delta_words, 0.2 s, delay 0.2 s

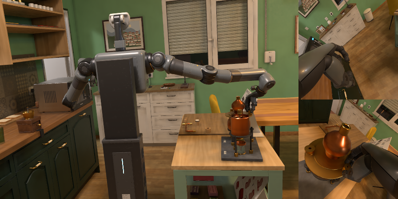R 595 458 1691, -14 99 -3, -24 0 97, 19, tips 17 29 123, 25 64 124, 6 65 124, -13 40 66. L -457 296 2176, 0 100 0, -22 0 -98, 17, tips 17 -23 108, 26 -69 109, 6 -44 75, -13 -40 67. Base. Camera 1464, -2 20 98, 100 8 0

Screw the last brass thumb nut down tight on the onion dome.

R right 1 up 4 near 3 cw 27 tipleft 5 close 18t504528489i499485496m500488495r500501496 L near 1 tipaway 0t500501500i500500500m500500500r500500499 B500500500
